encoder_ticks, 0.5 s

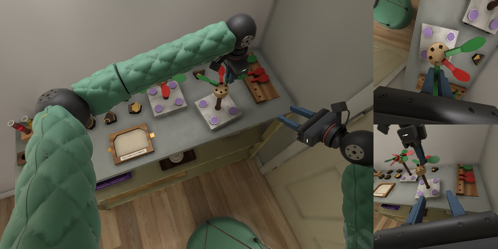R joints -14 6 -2 137 33 -66 154, 571 -138 1101, 72 51 -47, 58 -81 0, 47. L joints 62 30 -76 101 66 -93 2, 735 27 1083, 0 -1 -100, 91 41 0, 10. Torso joints 945. Base. Camera 280 160 1696, 41 4 -91, -2 -100 -5
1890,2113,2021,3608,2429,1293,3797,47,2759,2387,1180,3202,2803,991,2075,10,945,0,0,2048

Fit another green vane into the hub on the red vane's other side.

1889,2112,2021,3609,2429,1293,3797,47,2754,2384,1175,3198,2796,992,2080,0,945,0,0,2048
